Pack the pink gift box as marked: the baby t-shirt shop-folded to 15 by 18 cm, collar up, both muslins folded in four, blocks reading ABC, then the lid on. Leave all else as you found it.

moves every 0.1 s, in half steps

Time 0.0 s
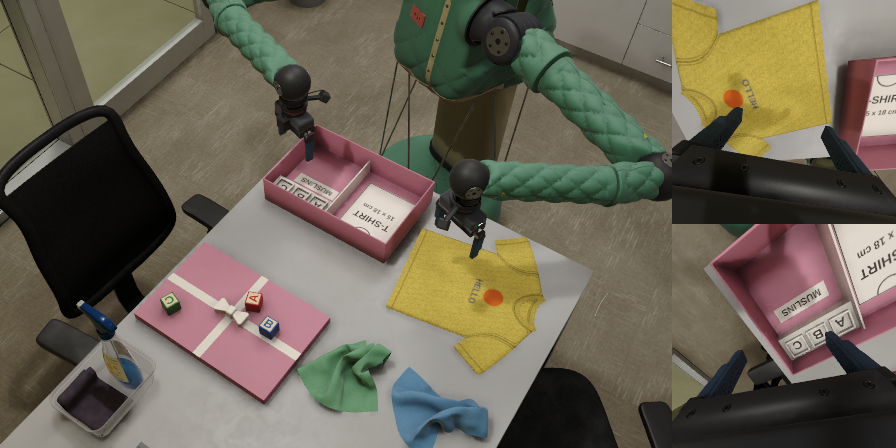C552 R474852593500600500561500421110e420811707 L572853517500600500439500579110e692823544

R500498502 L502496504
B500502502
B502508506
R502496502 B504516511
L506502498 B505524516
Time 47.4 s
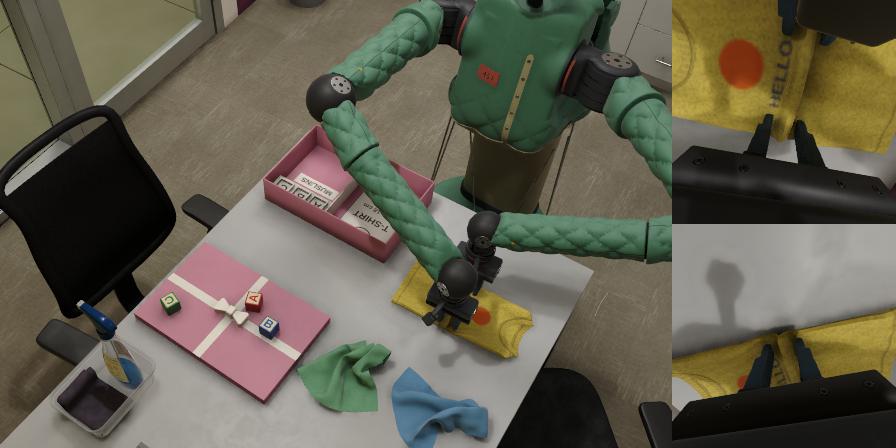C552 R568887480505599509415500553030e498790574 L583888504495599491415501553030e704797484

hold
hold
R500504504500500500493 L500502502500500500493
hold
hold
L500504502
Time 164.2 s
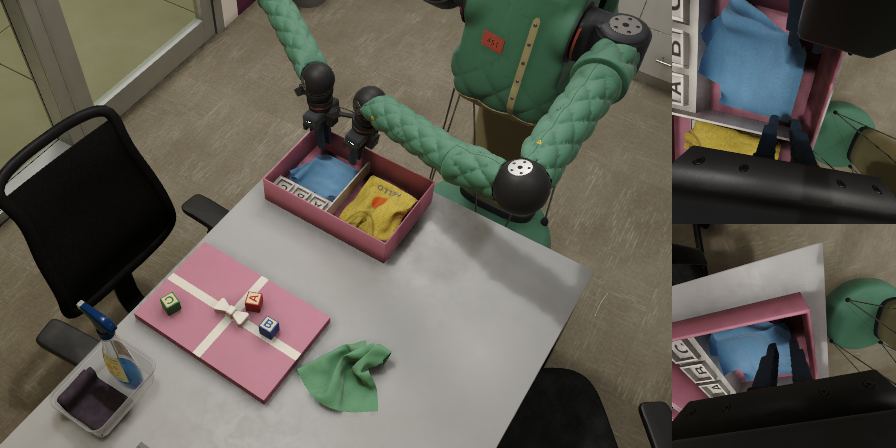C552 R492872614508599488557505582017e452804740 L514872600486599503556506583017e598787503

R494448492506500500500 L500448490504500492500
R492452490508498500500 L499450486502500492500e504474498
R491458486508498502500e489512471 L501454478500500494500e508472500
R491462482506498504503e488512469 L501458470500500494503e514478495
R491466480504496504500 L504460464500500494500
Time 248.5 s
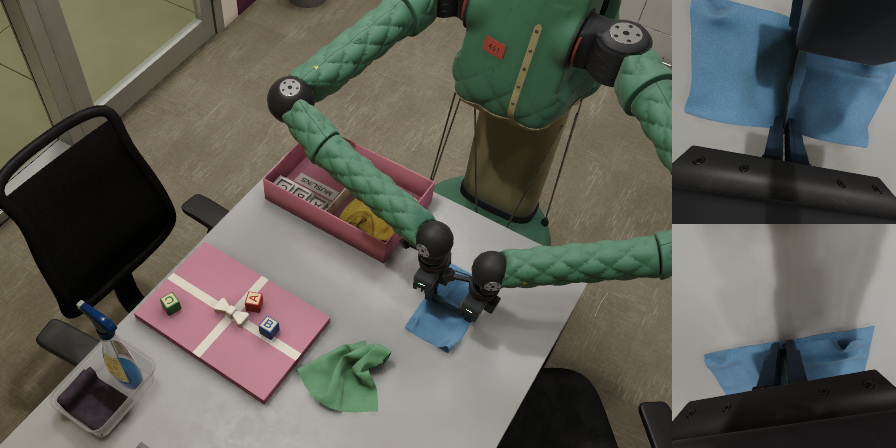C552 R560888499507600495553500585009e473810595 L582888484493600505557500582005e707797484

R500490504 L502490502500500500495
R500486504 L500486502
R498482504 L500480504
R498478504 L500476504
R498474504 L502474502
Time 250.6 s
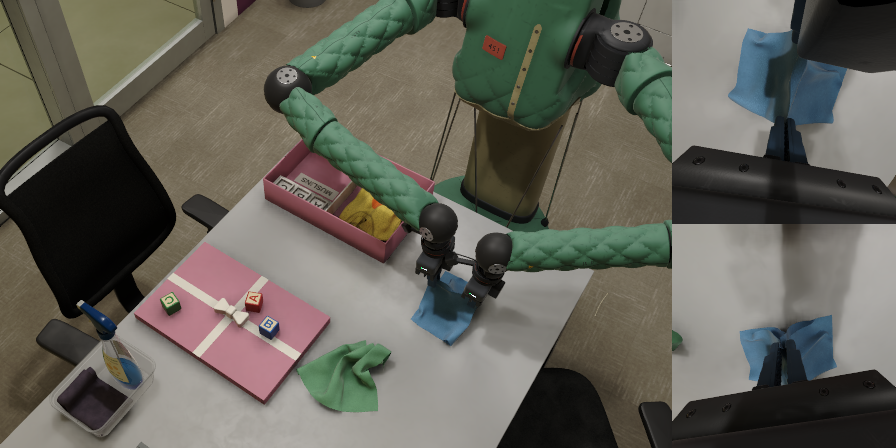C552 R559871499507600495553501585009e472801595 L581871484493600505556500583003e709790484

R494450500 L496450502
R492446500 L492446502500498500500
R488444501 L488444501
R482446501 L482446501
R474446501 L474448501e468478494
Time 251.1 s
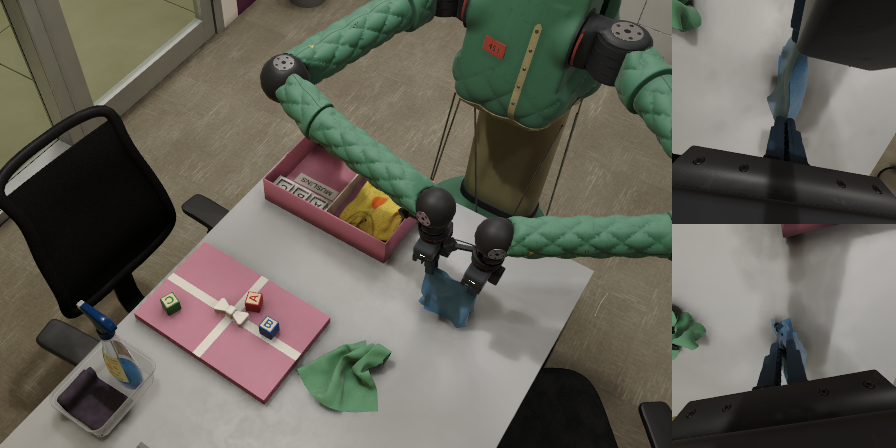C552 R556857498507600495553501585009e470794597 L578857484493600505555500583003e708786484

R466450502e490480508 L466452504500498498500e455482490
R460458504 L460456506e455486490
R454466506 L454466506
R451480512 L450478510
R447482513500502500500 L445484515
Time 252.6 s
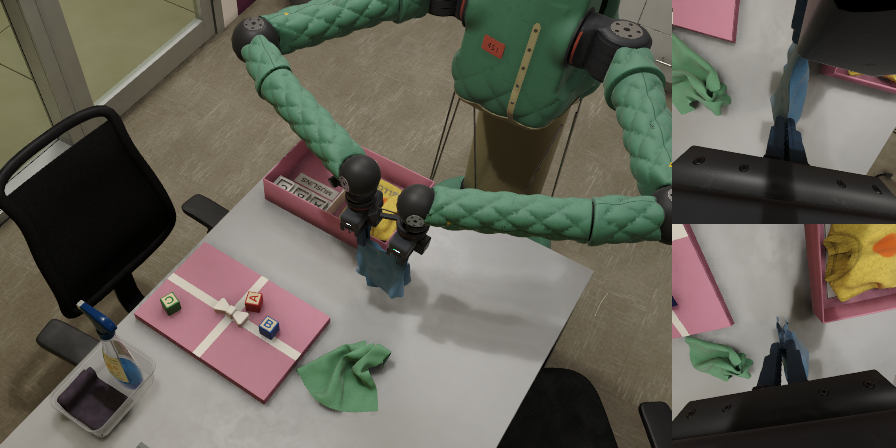C552 R515846511507600495555500583009e452788624 L537846497493600505555500583003e667778480

R449500532 L451500530
R451496530 L449496530
R453496530 L451496530
R453496530 L455498528
R453496530 L453498530500502500500
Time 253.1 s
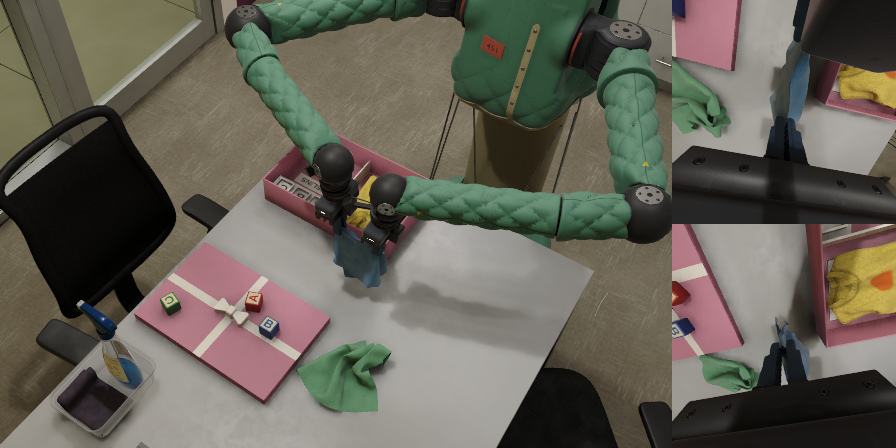C552 R501846519507600495556500583009e447788637 L523847504493600505556499583003e653779482

R453498530 L453498532e438508511
R453498530 L453496530e439504513
R453496532 L453496532e437504515
R455496532 L455498530
R457496530 L455496530
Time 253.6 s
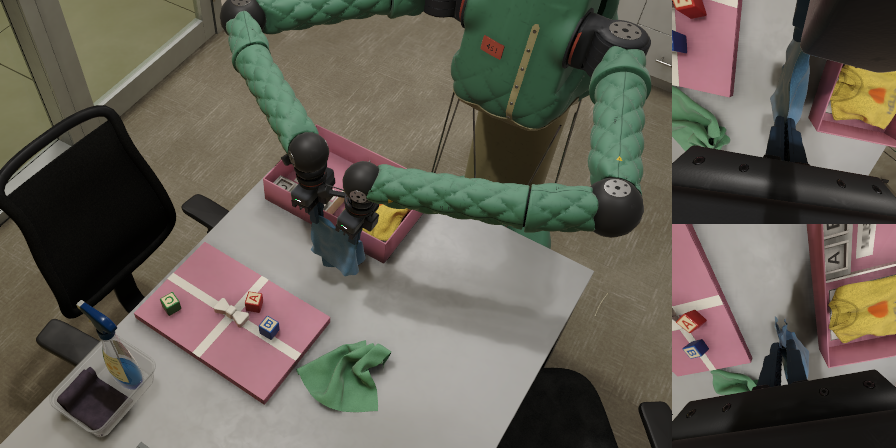C552 R488846528507600495556500583009e443789649 L509847513494600505556499583003e638779485

R457498530e491502530 L455498532
R455498532e493502530 L455498532
R455496532e493506530 L457496532
R455496532e493508530 L457496532
R457496532e495506528 L456496534
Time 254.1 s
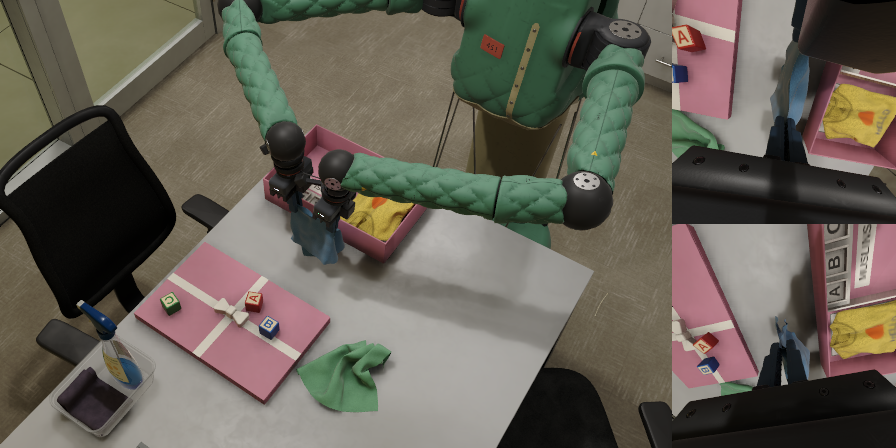C552 R475846536507600495556500583009e440788661 L496847521494600505556499583003e624779490

R456496534e495506530 L455498532
R456498534e495508530 L456498534
R458496534e497508528 L458496534
R458496534e497508530 L458498534
R460496534e499504524 L460498534
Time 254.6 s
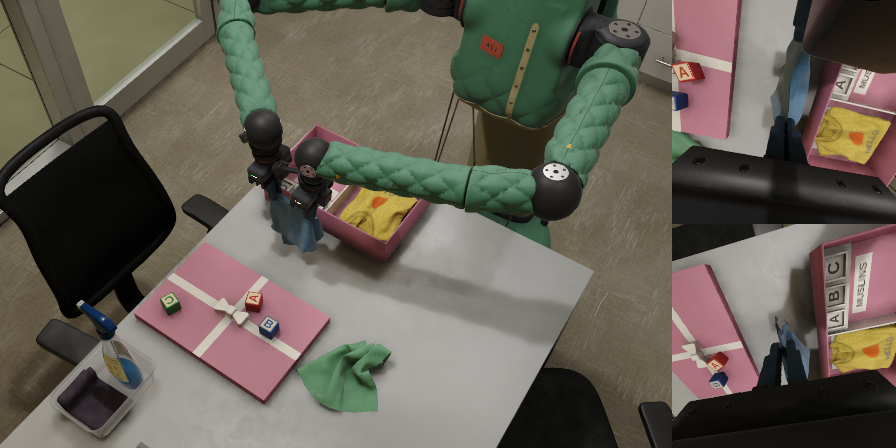C552 R462846546507600495556500583009e439788673 L483847531494600505556499583003e611780496

R460498534 L460498536
R462498534 L462498534
R463498532 L465498532
R473498529 L475500531
R483500531 L483502531e463506524
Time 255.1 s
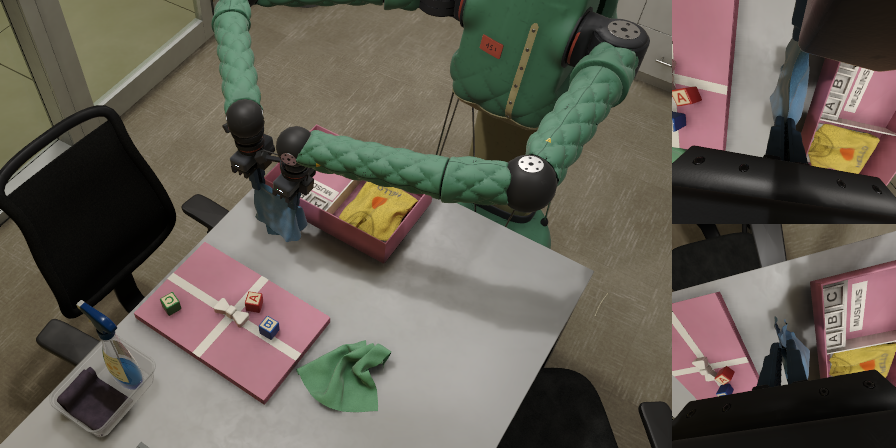C552 R452847555507600495556500583009e438789683 L474848539494600505556499583003e600781502

R491500528 L491502526e471504519
R495500522 L495498520e477514515
R499500514 L499498516e479516513
R502498508 L500498510
hold
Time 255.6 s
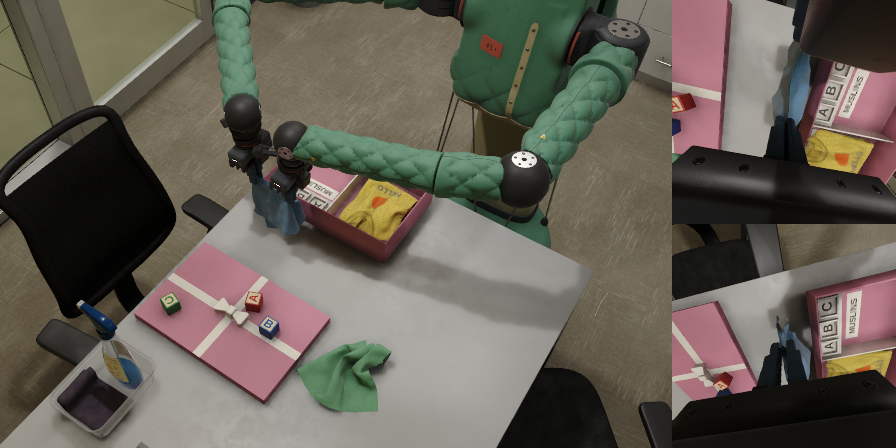C552 R450848559507600495556500583009e438789688 L472848544494600505556500583003e597780504

hold
L502496502
hold
hold
hold
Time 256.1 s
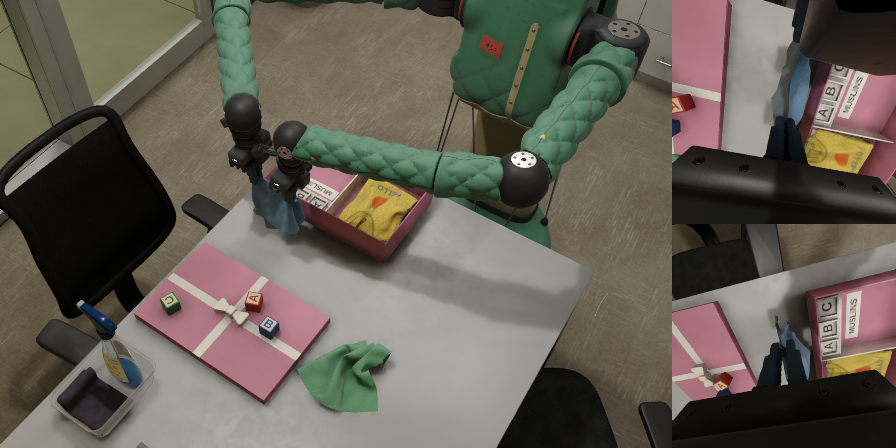C552 R450847559507600495556500583009e438789688 L472848544494600505556499583003e597780504

R504496500 L506496500
hold
hold
R504496500
hold
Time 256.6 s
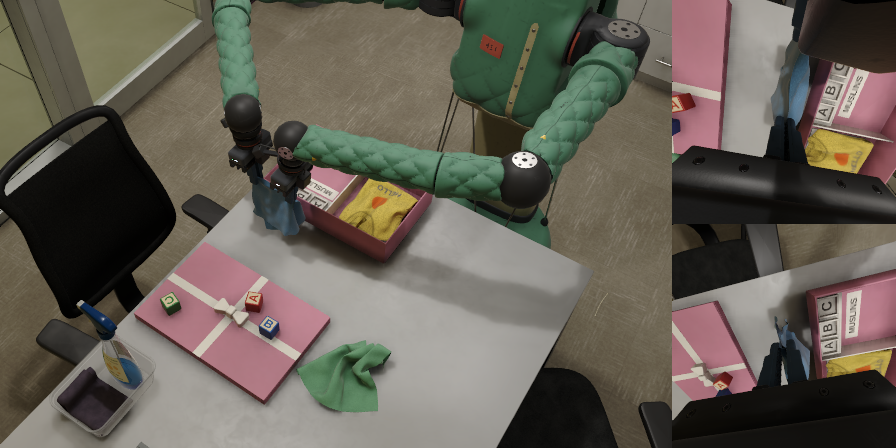C552 R451847559507600495556500583009e438789688 L472848544494600505556499583003e597780504

L504498500
hold
hold
hold
hold
R504498502 L504496504
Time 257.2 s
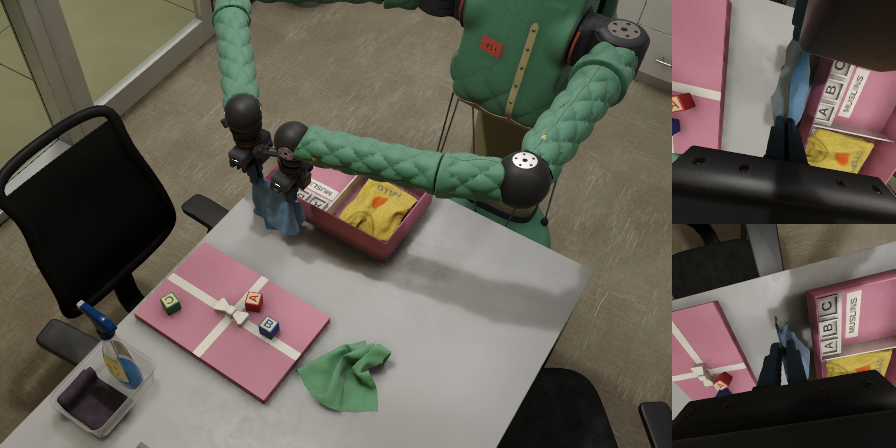C552 R451847559507600495556500583009e438789688 L473849544494600505556499583003e597780504

R506498506 L506496506
R508498510 L508498510498500502500
R513500513498500502500 L511500514
R515502517496502502500 L515500519498500502500
R517504523 L519502523496500502500
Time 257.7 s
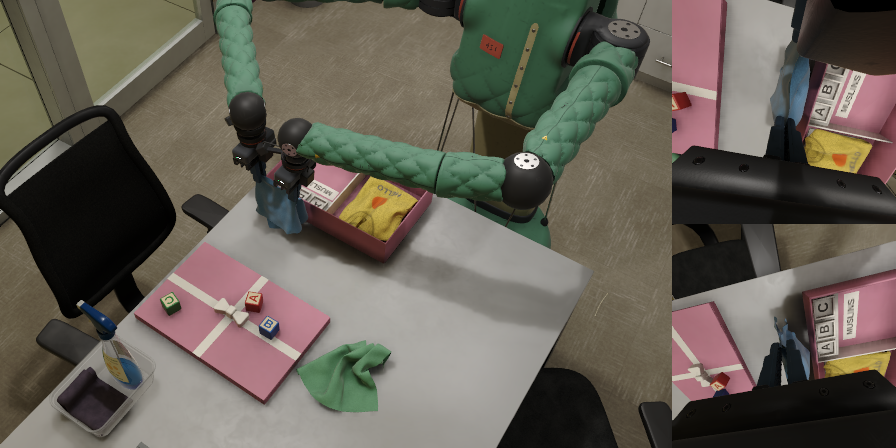C552 R453849562506600493557502582009e439790691 L475849547492600504556501583003e598780503

R521506527496500502500 L521504525496500504500
R523510529 L523508529496500504500
R523510531496500504500 L523508531496500502500e498502502
R525510531494500504500e503506524 L524510533496500502500
R524512533494500504500e503500528 L524510533494500504500
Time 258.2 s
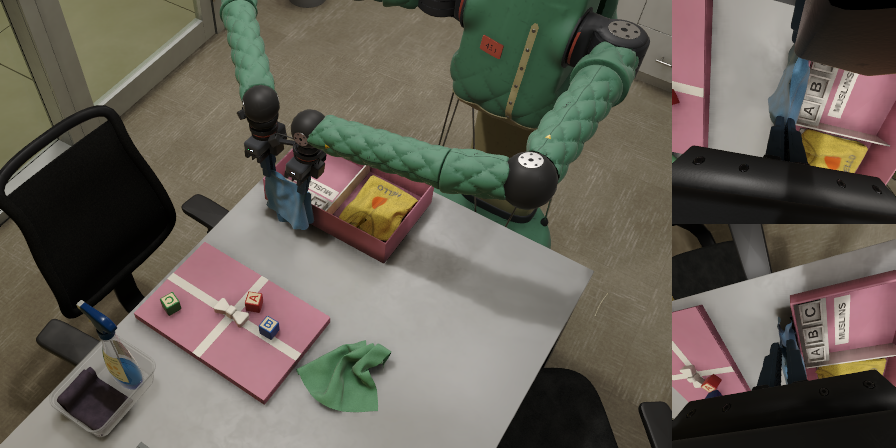C552 R458852569503599490556507582009e439791700 L480852555489599500556506583003e600779502

R523512531494500504500e503504530 L523512531492500504500
R523514531494500504500 L523514531494500504500
R523514529494500504500 L523516531494500504500
R523514529494500504500 L523516529494500504500
R523516531494500502500 L523516529494500504500
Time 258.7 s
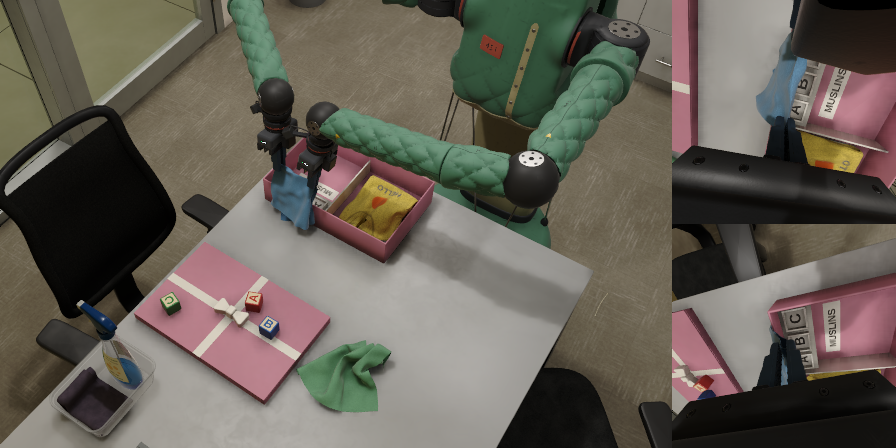C552 R464857578499599484556514582009e441792710 L486857563485599493555514582003e600778502

R523516531494500502500 L523516529496500504500
R521516529496500502500 L521516531496500502500
R521520529496500502500 L521520529496500502500
R521520529496500504500 L521520527496500502500
R521520527 L521520527496500502500e488510507
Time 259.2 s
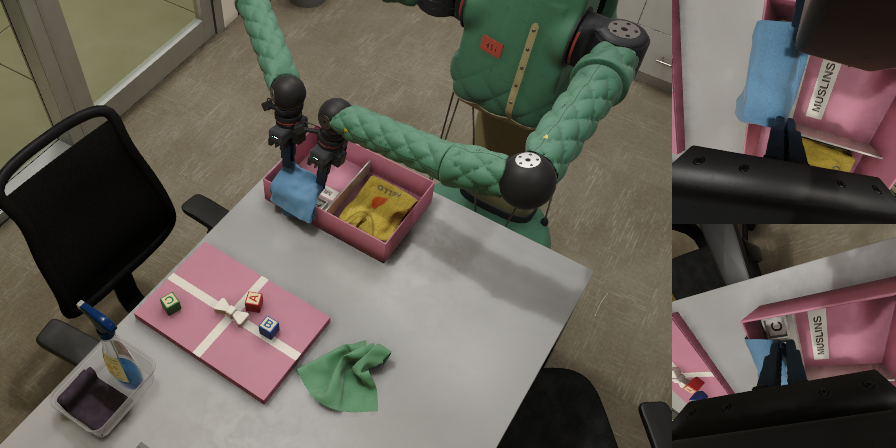C552 R469863586496598479556519581009e443794719 L491863571482598489555519581003e599780503

R521520527498500502500 L521520529496500502500e488508507
R521520529 L521520529e488514507
R521520529498500500500 L521520529e488520507
R521520527 L521520527e488520507
R521520527 L523522529e488522507
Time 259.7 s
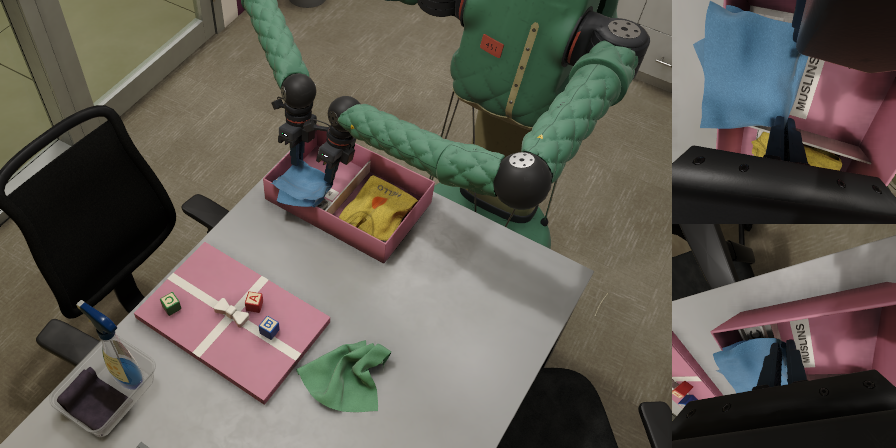C552 R475869594495597478556521580009e445795726 L496869578482597488555521581003e597782504

R521520527 L521520529e486522509
R523520529502500500500 L521520529502500500500e486522509
R521520529 L521520529
R521518527502500498500 L521518527
R523522529 L523522529502500500500
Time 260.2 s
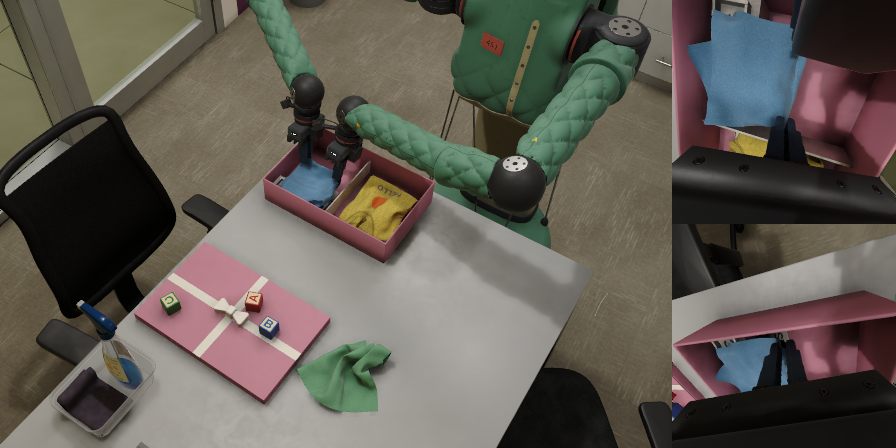C552 R480875601496598479556519580009e447795731 L502875586482598489555520581003e595786505

R521518527502500500500 L521518527502500498500
R521520529 L521522527502500498500
R521520529504500498500 L521522527504500498500
R521520527506500496500 L521520529504500498500
R521518527506500496500 L521516529506500498500e488520509
